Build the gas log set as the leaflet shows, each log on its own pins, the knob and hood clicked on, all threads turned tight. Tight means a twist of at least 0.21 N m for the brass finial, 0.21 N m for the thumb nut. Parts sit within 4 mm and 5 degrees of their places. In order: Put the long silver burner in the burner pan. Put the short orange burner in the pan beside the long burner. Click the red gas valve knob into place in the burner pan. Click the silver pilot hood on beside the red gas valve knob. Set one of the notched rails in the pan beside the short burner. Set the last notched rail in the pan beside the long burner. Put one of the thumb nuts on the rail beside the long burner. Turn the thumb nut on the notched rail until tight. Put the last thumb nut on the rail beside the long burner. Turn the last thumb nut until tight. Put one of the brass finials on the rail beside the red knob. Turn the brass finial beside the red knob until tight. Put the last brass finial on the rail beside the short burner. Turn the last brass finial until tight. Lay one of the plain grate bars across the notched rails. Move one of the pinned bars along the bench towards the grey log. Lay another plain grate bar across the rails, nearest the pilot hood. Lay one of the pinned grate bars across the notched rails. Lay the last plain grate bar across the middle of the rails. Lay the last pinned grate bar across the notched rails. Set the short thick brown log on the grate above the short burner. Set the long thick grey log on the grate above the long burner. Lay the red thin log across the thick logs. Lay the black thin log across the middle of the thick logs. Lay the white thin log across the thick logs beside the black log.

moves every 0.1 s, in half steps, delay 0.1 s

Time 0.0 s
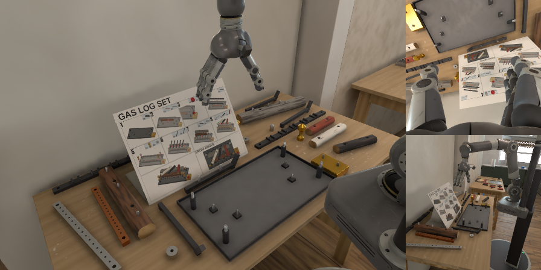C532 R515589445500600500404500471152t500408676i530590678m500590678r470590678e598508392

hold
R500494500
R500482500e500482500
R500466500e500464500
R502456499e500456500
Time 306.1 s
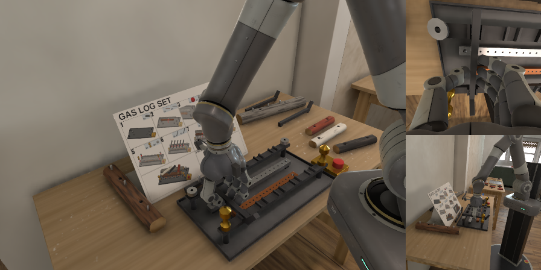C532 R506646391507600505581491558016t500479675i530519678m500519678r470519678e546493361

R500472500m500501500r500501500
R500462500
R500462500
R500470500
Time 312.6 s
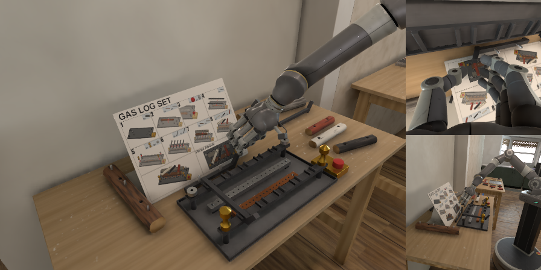C532 R525644452448585512426462445026t500475675i530523678m500524678r470523678e633525415

R492528486
R490530487
R489528489
R491522493
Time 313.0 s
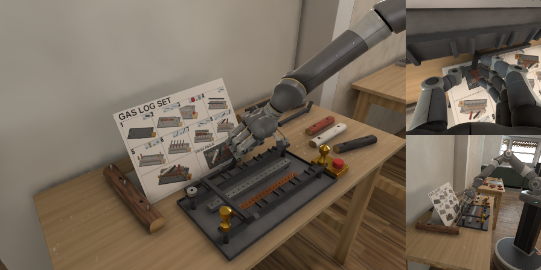C532 R523651449448585512426462445026t500475675i530523678m500524678r470523678e628527415

R493514494500502500500
R497506497
R497502499
hold
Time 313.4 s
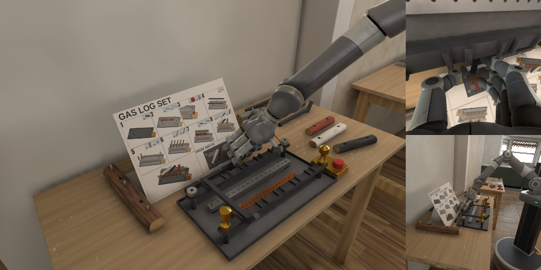C532 R522654448448585512425462446026t500475675i530523678m500524678r470523678e625528415

hold
Rt500503500i500496500m500496500r500496500
Ri500495500r500495500
Rt500504500i500495500m500496500r500495500
Rt500504501i500495500m500496500r500495500
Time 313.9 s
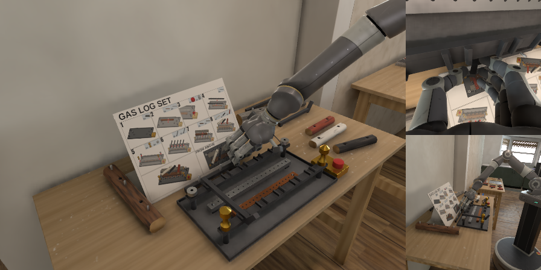C532 R522654448448585512425462446020t500477675i530519678m500520678r470519678e625528415

Ri500495500m500496500r500495500
Rt500504500i500495500m500496500r500495500
Rt500505500i500495500m500496500r500495500
Rt500505500i500495500m500500501r500495500
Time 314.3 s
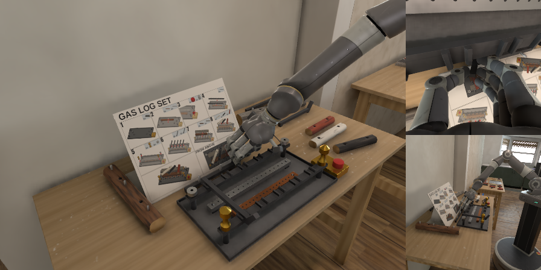C532 R521654448448585512425462446013t500481676i530515678m500517678r470514678e625528415

Rt500500499i500495500m500501500r500495500
Rt500499500i500495500r500495500
Rt500504499i500499500m500497499r500499500
Rt500510497i500498498m500494498r500498498
Rt500515494i500496497m500492497r500496497
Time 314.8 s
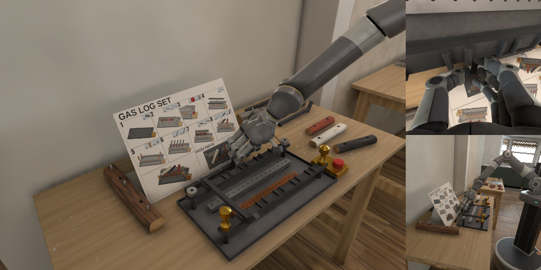C532 R522654448448585512425462446012t500482676i530509678m500517678r470509678e625528415

Rt500514494m500491497r500495497
Ri500497499m500490497
hold
Rt500511496
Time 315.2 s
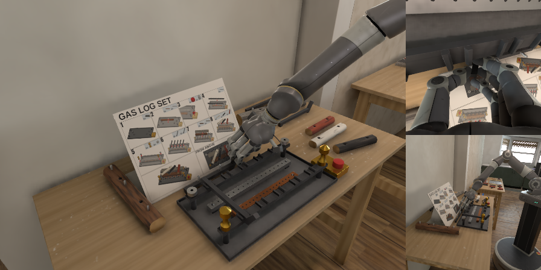C532 R522654448448585512425462446010t500485675i530505676m500518678r470504675e625528415

hold
Rm500488496
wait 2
R502494499501500497500
R503490501
R515492511
R529496523
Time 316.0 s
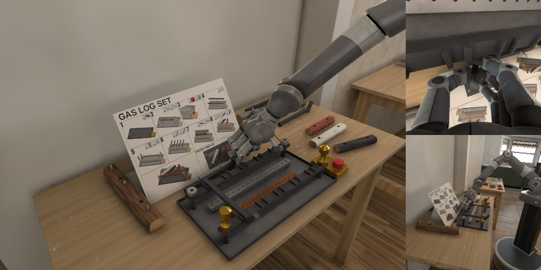C532 R522653448449585512425463445010t500486676i530505676m500518679r470504675e627527415

R540500529
R545498531
R545498531
R546500533
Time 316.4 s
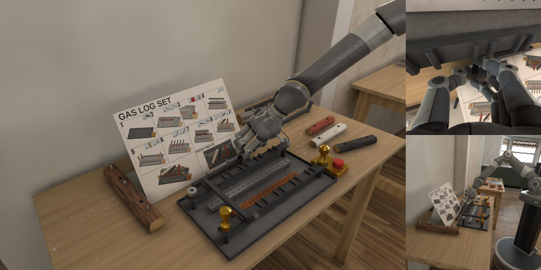C532 R531652455449585513425463446009t500486676i530505676m500518679r470504675e636529418

R545500531
R546498533e554516516
R544498534e554518516
R543500536500498500500e549520514
